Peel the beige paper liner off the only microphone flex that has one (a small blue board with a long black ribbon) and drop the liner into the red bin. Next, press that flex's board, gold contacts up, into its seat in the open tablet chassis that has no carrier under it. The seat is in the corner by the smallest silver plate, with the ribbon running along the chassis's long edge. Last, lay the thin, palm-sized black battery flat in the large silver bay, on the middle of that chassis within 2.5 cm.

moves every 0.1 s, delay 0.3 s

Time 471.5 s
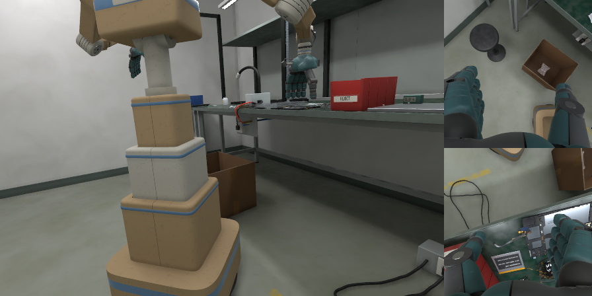C513 R607506548500600506484494598144t500415681i543584684m514584684r486584684l457584684e573429469 L377451674513590542596500471156t500597680i543407683m514407683r486407683l457407683e338422576

R498502486511509504500
R499500491507505503500
hold
R500498500500500500500
R499499500
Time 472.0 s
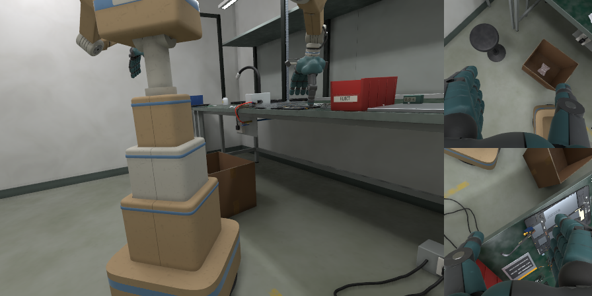C513 R606508542493596527502473596148t500412680i543586684m514586684r486586684l457586684e574419452 L377451674513590542596500471156t500597680i543407683m514407683r486407683l457407683e338422576

hold
R499498498
hold
hold
R498498500
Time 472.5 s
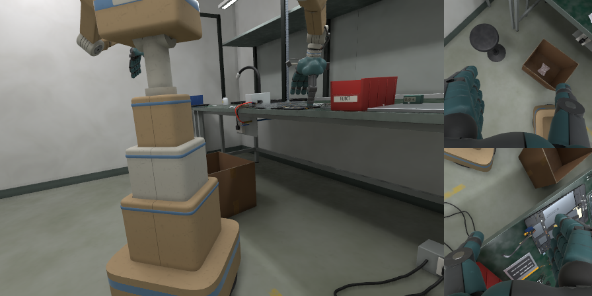C513 R606508541492595531506469595148t500412680i543586684m514586684r486586684l457586684e574419451 L377451675513590542596500471156t500597680i543407683m514407683r486407683l457407683e338422576

hold
hold
hold
R486513503500505500500
R472528506500509501500
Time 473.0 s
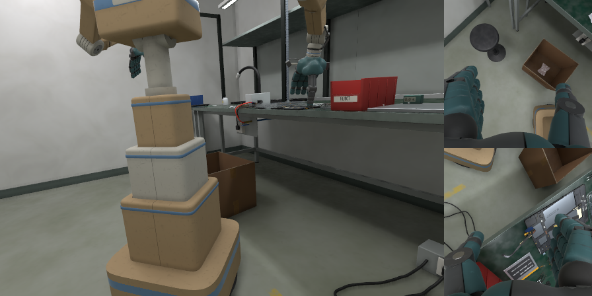C513 R606508541492595531505469595148t500412680i543586684m514586684r486586684l457586684e574419450 L377451674513590542596500471156t500597680i543407683m514407683r486407683l457407683e338422576

R466534508500510501500
R469530508500509500500
R480517504500506500500
R493504501
hold
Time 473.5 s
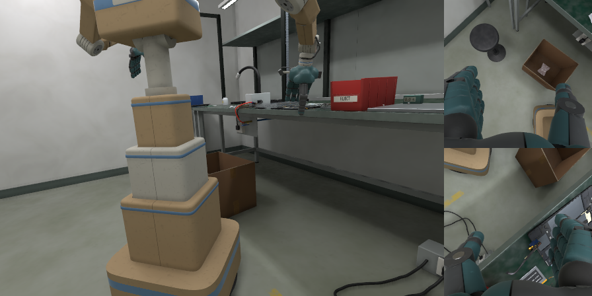C513 R597519543495595532516469594148t500412680i543586684m514586684r486586684l457586684e566430451 L377451674513590542596500471156t500597680i543407683m514407683r486407683l457407683e338422576

hold
hold
hold
R499499499
R499501499
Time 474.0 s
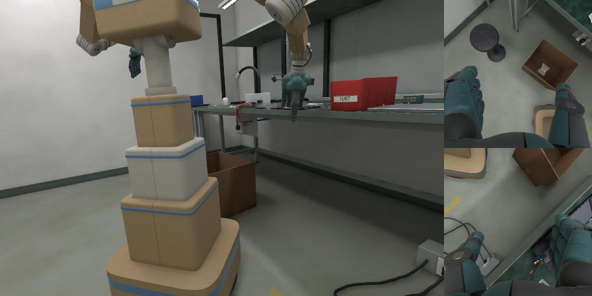C513 R592524544496595532521470593148t500412680i543586684m514586684r486586684l457586684e561435451 L377451674513590542596500471156t500597680i543407683m514407683r486407683l457407683e338422576

R499502499
R500502499
R500498499
Rl500499500
hold
hold
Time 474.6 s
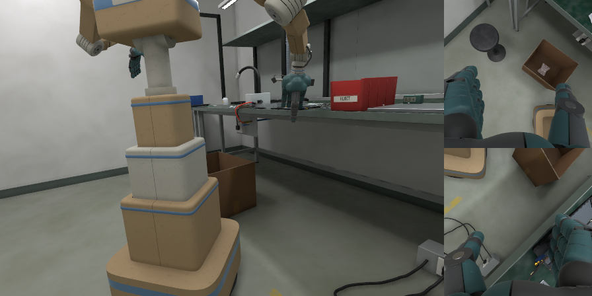C513 R592525544496595532521469593148t500412680i543586684m514586684r486586684l457586684e560435451 L377451674513590542596500471156t500597680i543407683m514407683r486407683l457407683e338422576

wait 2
R499498498
R499498497
R500498496l500499499
R501498496l500499500
R501498496
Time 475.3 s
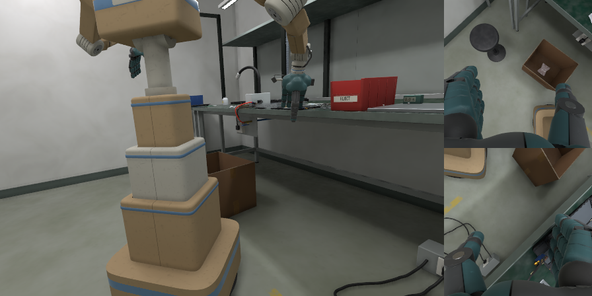C513 R592524544496595532521469593148t500412680i543586684m514586684r486586684l457586684e561435451 L377451674513590542596500471156t500597680i543407683m514407683r486407683l457407683e338422576

R502498495
R503498496
R503499497
R501499498
hold
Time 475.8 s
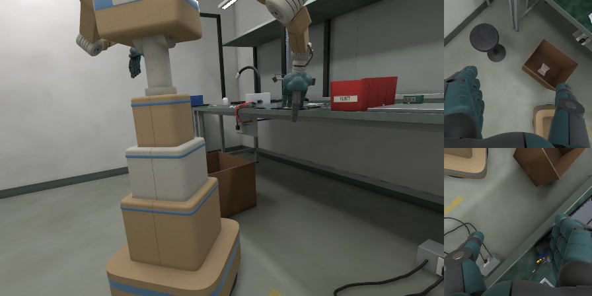C513 R593524542496595532521470593148t500412680i543585684m514585684r486585684l457585684e561434450 L377451674513590542596500471156t500597680i543407683m514407683r486407683l457407683e338422576

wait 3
R500499498
R501499497
R501498497
R501498497
R501499497
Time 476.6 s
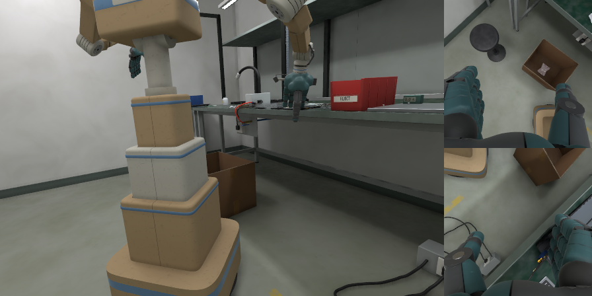C513 R594524541496595532521469593148t500412680i543585684m514585684r486585684l457585684e562433449 L377451674513590542596500471156t500597680i543407683m514407683r486407683l457407683e338422576

hold
hold
hold
hold
hold
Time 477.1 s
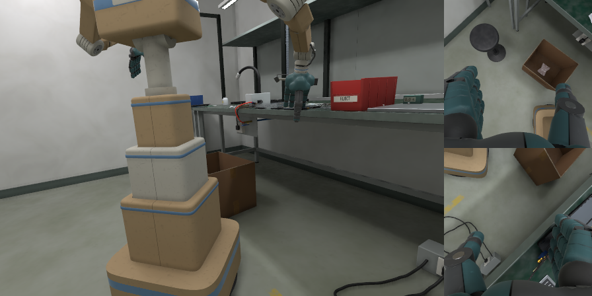C513 R594524540496595532521469593148t500412680i543585684m514585684r486585684l457585684e562433449 L377451674513590542596500471156t500597680i543407683m514407683r486407683l457407683e338422576

hold
R499495499
R500492498l500500499
R506491496
R513493493
R517497490
R517500490
R511500493
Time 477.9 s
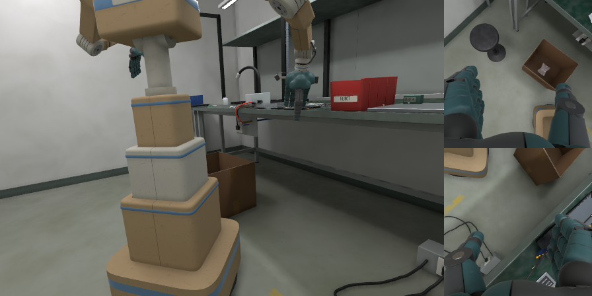C513 R595522539496595532521470593148t500412680i543585684m514585684r486585684l457585684e563430448 L377451674513590542596500471156t500597680i543407683m514407683r486407683l457407683e338422576

hold
hold
hold
R498500500
R498502501
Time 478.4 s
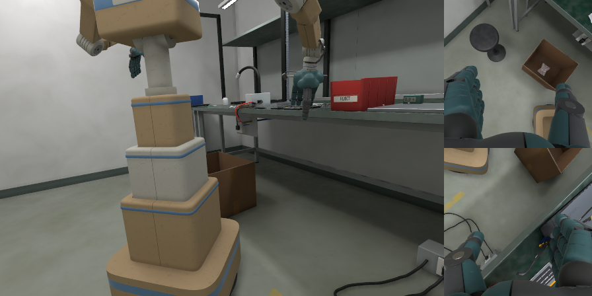C513 R602522536496595532521469593148t500412680i543585684m514585684r486585684l457585684e566427448 L377451674513590542596500471156t500597680i543407683m514407683r486407683l457407683e338422576

R499502500
R499502500
R499502500
R499501499
R500500499
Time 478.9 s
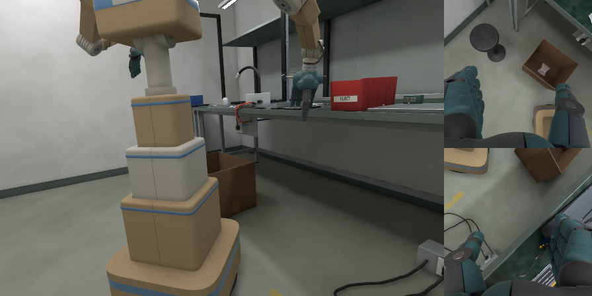C513 R602523536496595532521470593148t500412680i543585684m514585684r486585684l457585684e566429449 L377451674513590542596500471156t500597680i543407683m514407683r486407683l457407683e338422576

R500500499
R499500500
hold
hold
Rl500499500
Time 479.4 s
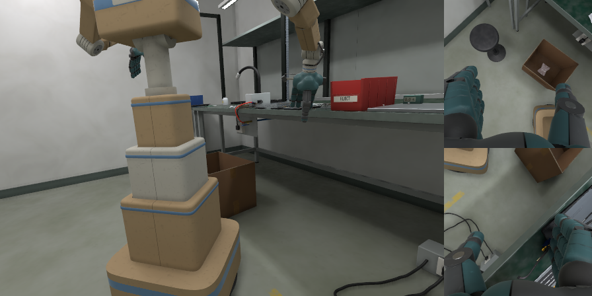C513 R602525536496595532521470593148t500412680i543586684m514586684r486586684l457586684e565430449 L377451674513590542596500471156t500597680i543407683m514407683r486407683l457407683e338422576

Rr500499500
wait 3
R500500499
R500501499
R499501499
R499502499
hold
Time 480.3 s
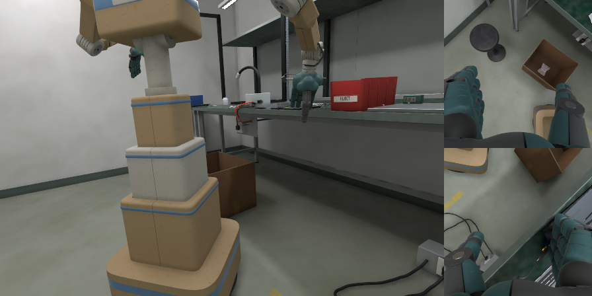C513 R602525536496595532521469593148t500412680i543586684m514586684r486586684l457586684e565430449 L377451674513590542596500471156t500597680i543407683m514407683r486407683l457407683e338422576

R499502499r500498500l500498500
R499503499
Ri500499500m500499500
hold
hold
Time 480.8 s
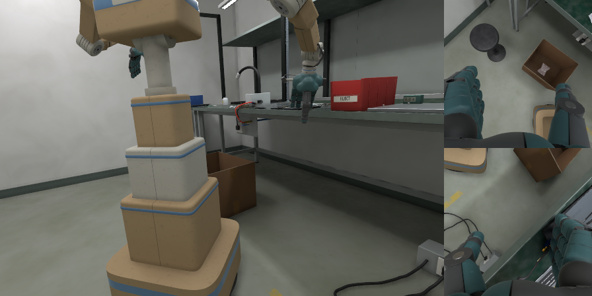C513 R602525536497594533521468592149t500412680i543586683m514586683r486586683l457586683e564430449 L377451674513590542596500471156t500597680i543407683m514407683r486407683l457407683e338422576

R499502498498500502500
R498502499499501503500r500497500l500497500
hold
R498502499498501503500r500497501l500497501
R498502499498501504500
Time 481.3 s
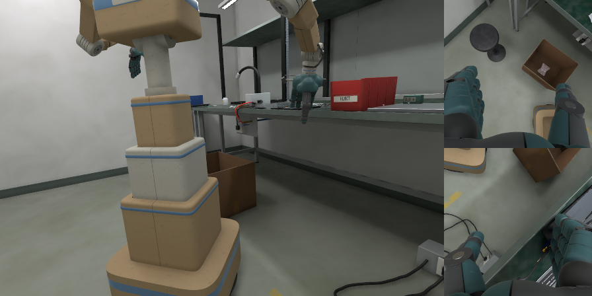C513 R602526537496594534521467592149t500412680i543586683m514586683r486586683l457586683e564430449 L377451674513590542596500471156t500597680i543407683m514407683r486407683l457407683e338422576

hold
R498503499498501503500
R498503499498501504500
Rr500496501l500496501
hold
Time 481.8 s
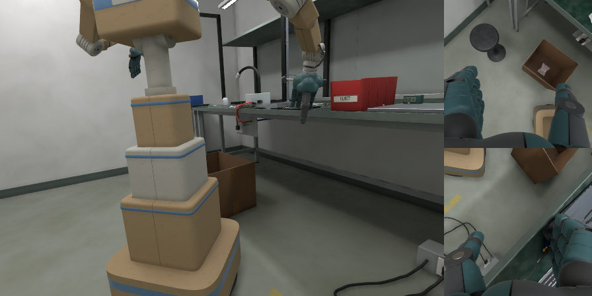C513 R601526537494593535524467591149t500412680i543586683m514586683r486586683l457586683e564430450 L377451674513590542596500471156t500597680i543407683m514407683r486407683l457407683e338422576

hold
R499494498t500506500i500493501m500493501r500492501l500498501
R499485499t500511500i500487501m500487501r500487501
R501481501496496501500t500512500i500487500m500487500r500487500
R503482503495492499500t500511500i500489500m500489500r500489500
R504484505494489498500t500511500i500489500m500489500r500489500
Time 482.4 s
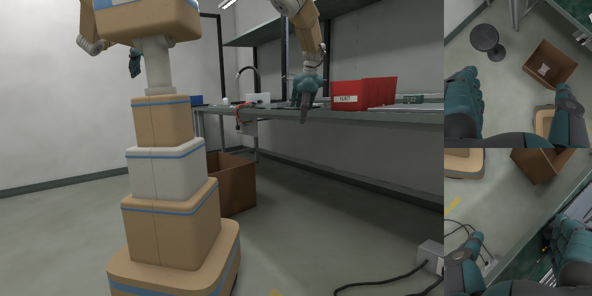C513 R601525537493593535525468591146t500413680i543585683m514585683r486585683l457585683e565430449 L377451674513590542596500471156t500597680i543407683m514407683r486407683l457407683e338422576

R505486506494486497500t500511500i500489500m500489500r500489500
R506487507493485496500t500511500i500489500m500489500r500489500
R506487507493485496500t500511499i500490499m500490499r500490499
R507488509494484497500t500511500i500491499m500491499r500491499
R509490511495484497500t500512500i500491499m500491499r500491499
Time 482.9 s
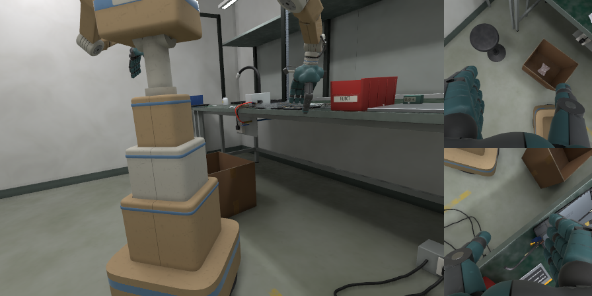C513 R603517539491596527512475596121t500427681i543573684m514573684r486573684l457574684e570426454 L377451674513590542596500471156t500597680i543407683m514407683r486407683l457407683e338422576

R511492515498484497500t500512500i500490499m500490499r500490499
R513494518501484498500t500512500
R514495519502483498500t500512500i500490499m500490499r500490499
R515496520501483498500t500505500i500490499m500490499r500490499
R515496520501484497500t500505500
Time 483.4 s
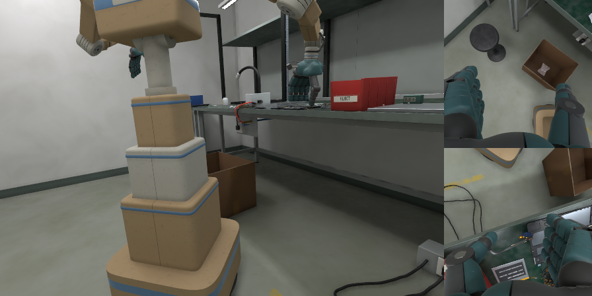C513 R608512545491599513478485596099t500443680i543568684m514568684r486568684l457568684e573428466 L377451674513590542596500471156t500597680i543407683m514407683r486407683l457407683e338422576

R513495519502485497500t500504500i500490499m500490499r500490499l500519499
R507496511501491498500t500504500
R502497503500497499500i500490499m500490499r500490499
hold
Ri500490499m500490499r500490499
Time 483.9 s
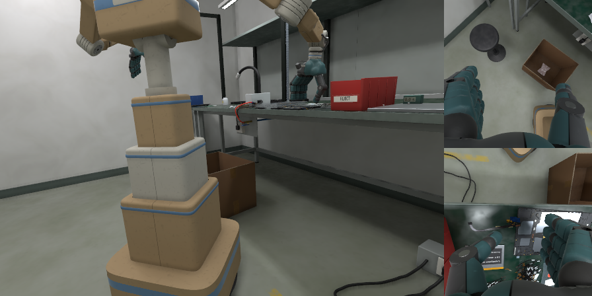C513 R616510557490599513448483584086t500453680i543565684m514565684r486565684l457565684e574429481 L377451674513590542596500471156t500597680i543407683m514407683r486407683l457407683e338422576

hold
hold
hold
Ri500502499m500502499r500502499l500517500
Rt500508498i500499499m500499499r500499499l500499499
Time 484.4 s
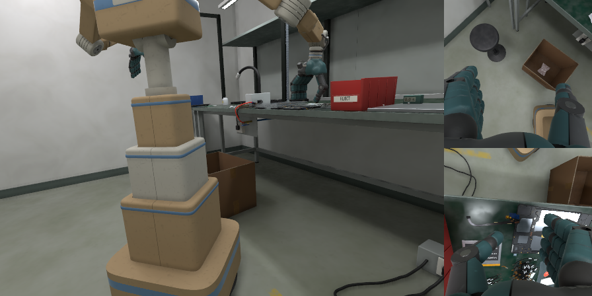C513 R617510557490599513446484583083t500455681i543563684m514563684r486563684l457563684e574429483 L377451674513590542596500471156t500597680i543407683m514407683r486407683l457407683e338422576

Rt500501500i500499499m500499499r500499499l500499499
Ri500492499m500492499r500492499l500492499
Ri500488500m500488500r500488500l500488500
Ri500488500m500488500r500488500l500488500
Ri500488500m500488500r500488500l500488500
Rt500499500i500488500m500488500r500488500l500488500
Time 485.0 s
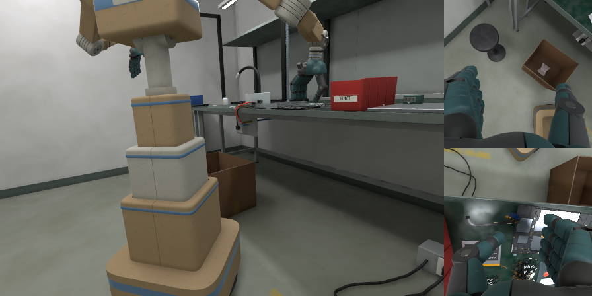C513 R617510558490599513446484583079t500457680i543562683m514562683r486562683l457562683e574429483 L377451674513590542596500471156t500597680i543407683m514407683r486407683l457407683e338422576

Rt500507499i500498500m500498500r500498500l500498500
Rt500517496i500495499m500495499r500495499l500495499
Rt500516501i500490501m500490501r500490501l500490501
Rt500513502i500493502m500493502r500493502l500493502
Rt500512502i500494502m500494502r500494502l500494502
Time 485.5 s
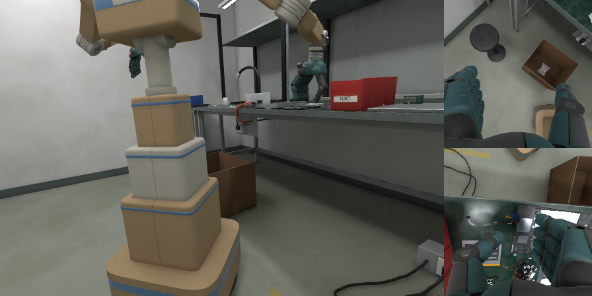C513 R617510558490599513446484583062t500457680i543545684m514545684r486545684l457545684e574429483 L377451674513590542596500471156t500597680i543407683m514407683r486407683l457407683e338422576

Rt500514500i500492501m500492501r500492501l500492501
Rt500515498i500490500m500490500r500490500l500490500
Rt500511499i500490500m500490500r500490500l500490500
Rt500507499i500489499m500489499r500489499l500489499
Ri500489499m500489499r500489499l500489499
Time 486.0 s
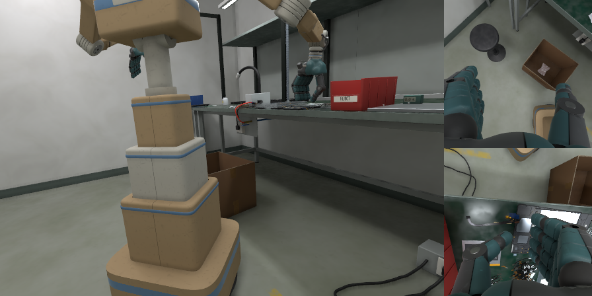C513 R617510558490599513446484583034t500476681i543536685m514536685r486536685l457536685e574429483 L377451674513590542596500471156t500597680i543407683m514407683r486407683l457407683e338422576

Ri500489499m500489499r500489499l500489499
Ri500489498m500489498r500489498l500489498
Ri500489498m500489498r500489498l500489498
hold
Ri500496499m500496499r500496499l500496499
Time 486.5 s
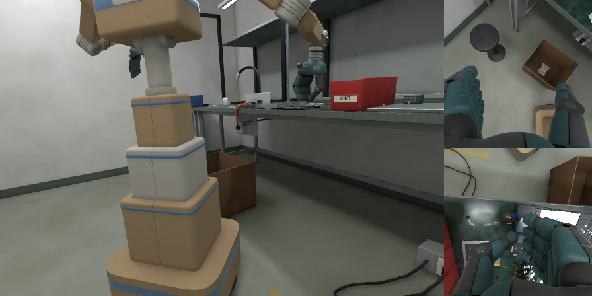C513 R617510558490599513446484583007t500487680i543519684m514519684r486519684l457519684e574429483 L377451674513590542596500471156t500597680i543407683m514407683r486407683l457407683e338422576

Rt500509496i500492495m500492495r500492495l500492495
hold
Ri500493495m500493495r500493495l500493495
Rt500507497i500494496m500494496r500494496l500494496
hold
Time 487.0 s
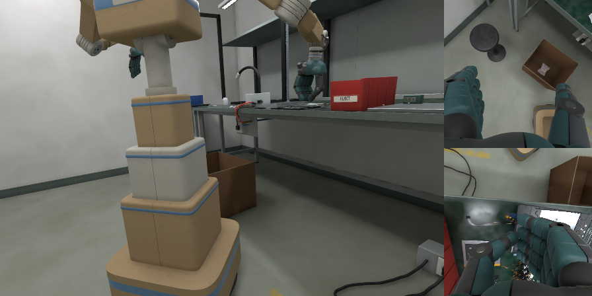C513 R617510558490599513446484583000t500488679i543508681m514508681r486508681l457508681e574429483 L377451674513590542596500471156t500597680i543407683m514407683r486407683l457407683e338422576

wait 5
Ri500502502m500501502r500501502l500502502
hold
hold
hold
Ri500499500m500499500r500499500l500499500
hold
hold
hold
hold
R498502497502499501500
R498507495505499502500
R498509494505499503500
R498508494505498503500
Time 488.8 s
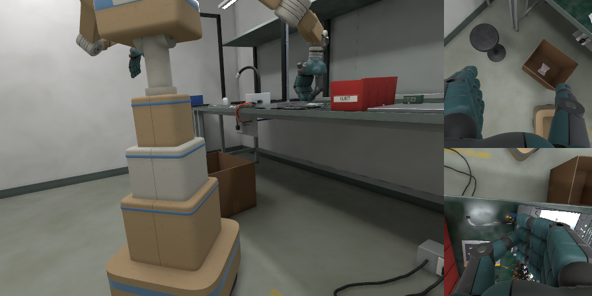C513 R617510558490599513446483582000t500490678i543508681m514508681r486508681l457508681e574429483 L377451674513590542596500471156t500597680i543407683m514407683r486407683l457407683e338422576

R497508494505498502500
R498507494505499502500
R498503497
hold
hold
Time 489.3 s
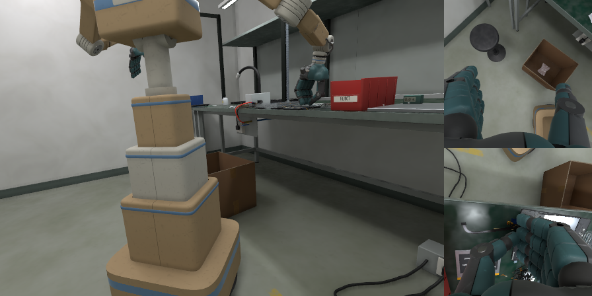C513 R616516555484596522445473579000t500491678i543508681m514508681r486508681l457508681e574430480 L377451674513590542596500471156t500597680i543407683m514407683r486407683l457407683e338422576

hold
R499499500
R500500500
R500501500
R499501500501500500500
R499501500
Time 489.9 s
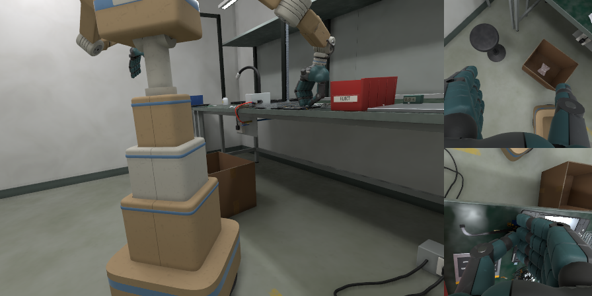C513 R616517555483596523445471578000t500491678i543508681m514508681r486508681l457508681e573430479 L377451674513590542596500471156t500597680i543407683m514407683r486407683l457407683e338422576

R499501499
R499500499
R499500499t500507497
Rt500506497
Rt500509495
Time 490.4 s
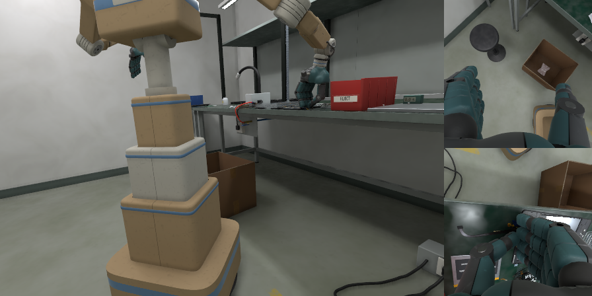C513 R616518555483596524445471578000t500491678i543508681m514508681r486508681l457508681e573431480 L377451674513590542596500471156t500597680i543407683m514407683r486407683l457407683e338422576

Rt500508496
R498500500t500506497
hold
Rt500505498
hold
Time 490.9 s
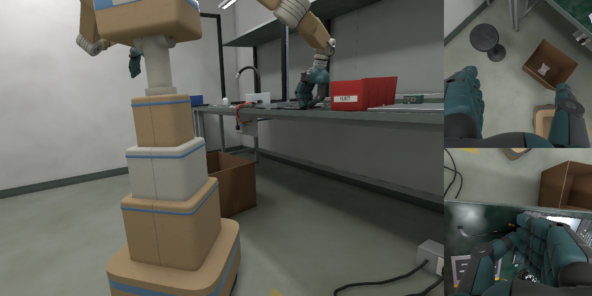C513 R616518555483596524445471578000t500491677i543508681m514508681r486508681l457508681e573431480 L377451674513590542596500471156t500597680i543407683m514407683r486407683l457407683e338422576

R499499500
R499498500t500509495
R498498499t500507496
R497498498t500506497
hold
R498498498t500505498
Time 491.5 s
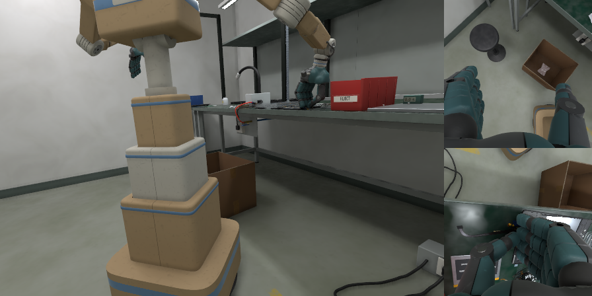C513 R616518555483596524445471578000t500491678i543508681m514508681r486508681l457508681e573431481 L377451674513590542596500471156t500597680i543407683m514407683r486407683l457407683e338422576

hold
hold
hold
hold
R499497500498500499500
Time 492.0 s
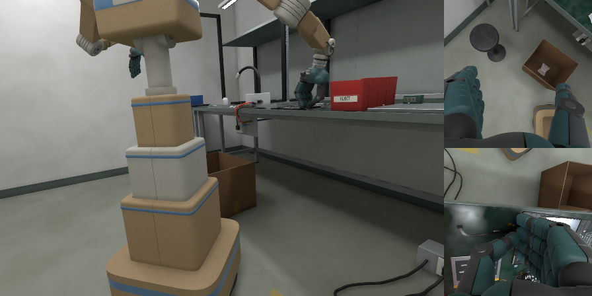C513 R615518555483596524445471578000t500491678i543508681m514508681r486508681l457508681e573431479 L377451674513590542596500471156t500597680i543407683m514407683r486407683l457407683e338422576

R499495500496500498500
R498494501496499497500
R497494500495500496500
hold
R497497499
hold
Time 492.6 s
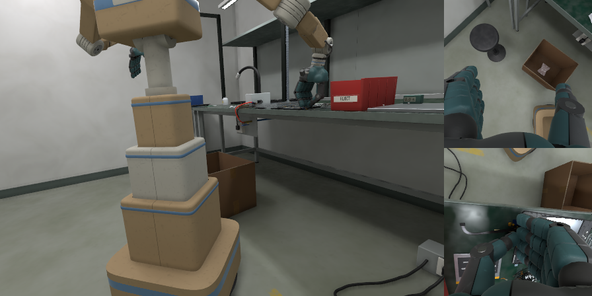C513 R615517555486597520444476579000t500491678i543508681m514508681r486508681l457508681e573431480 L377451674513590542596500471156t500597680i543407683m514407683r486407683l457407683e338422576

hold
hold
Rt500496501i500504502m500504502r500504502l500504502
Rt500496501
Rt500497502i500503502m500503502r500503502l500503502
hold
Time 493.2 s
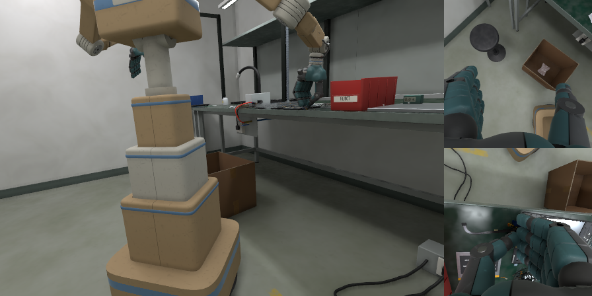C513 R614517555488598517444479580000t500491678i543508681m514508681r486508681l457508681e572431480 L377451674513590542596500471156t500597680i543407683m514407683r486407683l457407683e338422576

Rt500499501
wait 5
R500499499
R500500499
R499500499
R499500499
R499501499
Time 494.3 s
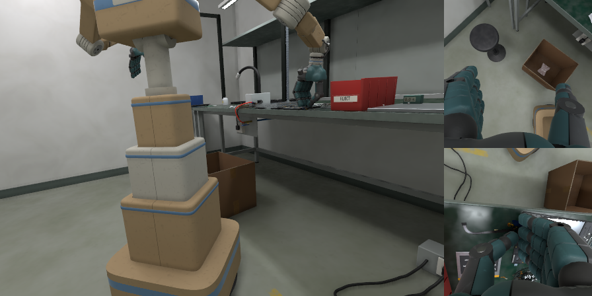C513 R615517555488598517444479580000t500487680i543511683m514511683r486511683l457511683e572431480 L377451674513590542596500471156t500597680i543407683m514407683r486407683l457407683e338422576

R499501499
hold
R499501499
hold
Ri500499500m500499500r500499500l500499500
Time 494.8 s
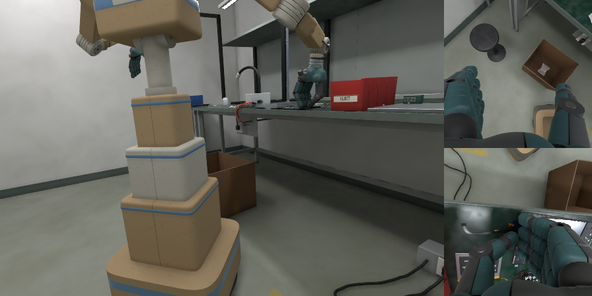C513 R615518555488598517443479580000t500488680i543511683m514511683r486511683l457511683e572432480 L377451674513590542596500471156t500597680i543407683m514407683r486407683l457407683e338422576

hold
hold
R499501500499500499500
R499502500498500499500
R498502500498500499500
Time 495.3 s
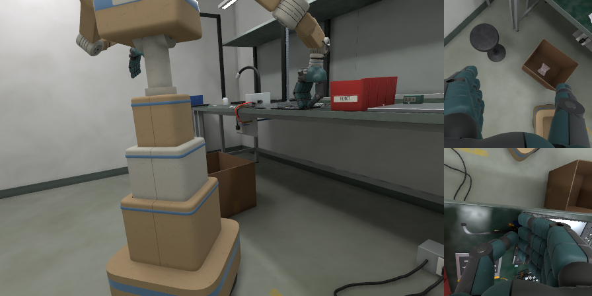C513 R615518555488598517443479580000t500488679i543511683m514511683r486511683l457511683e572432481 L377451674513590542596500471156t500597680i543407683m514407683r486407683l457407683e338422576

R498502500498500498500
R498503500498500498500
R498503500498500498500
R498504500497500498500i500501500m500501500r500501500l500501500
hold
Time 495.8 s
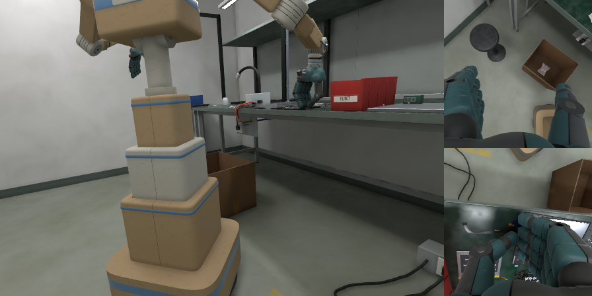C513 R615518555491599513443484580000t500488679i543511683m514511683r486511683l457511683e572432482 L377451674513590542596500471156t500597680i543407683m514407683r486407683l457407683e338422576

Rt500498501i500502500m500502500r500502500l500502500
hold
R499504499500500500500t500497502i500503501m500503501r500503501l500503501
Ri500503502m500503502r500503502l500503502
hold
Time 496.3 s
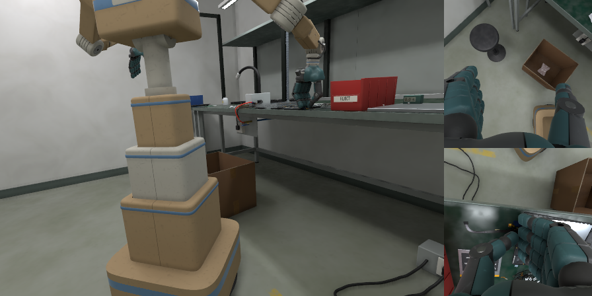C513 R614518555493599510442488581000t500488679i543511683m514511683r486511683l457511683e571433483 L377451674513590542596500471156t500597680i543407683m514407683r486407683l457407683e338422576

hold
hold
hold
R498505499
R498506499
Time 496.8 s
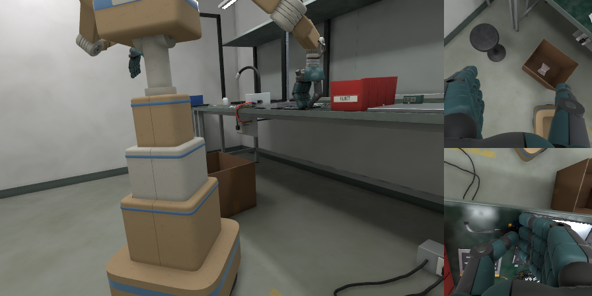C513 R615518555493599510442488581000t500488679i543513684m514513684r486513684l457513684e571433484 L376451674513590542596500471156t500597680i543407683m514407683r486407683l457407683e338422576

R498507499
hold
R498508499t500498500i500497498m500497498r500497498l500497498
R498509499i500496498m500496498r500496498l500496498
Rt500497500i500495497m500495497r500495497l500495497
R499510498t500497501i500496498m500496498r500496498l500496498
R499510498t500496502i500499500m500499500r500499500l500499500
Rt500496504i500503503m500503503r500503503l500503503
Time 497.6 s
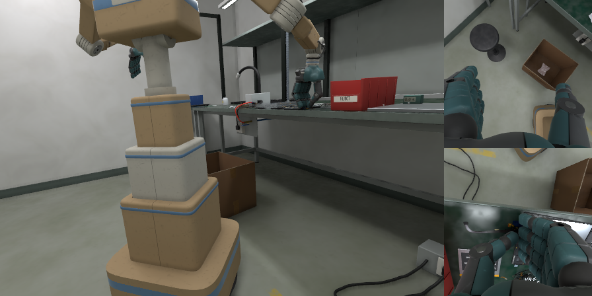C513 R614518555493599510442488581000t500488679i543511683m514511683r486511683l457511683e571433484 L376451674513590542596500471156t500597680i543407683m514407683r486407683l457407683e338422576

R498510497
hold
hold
hold
hold
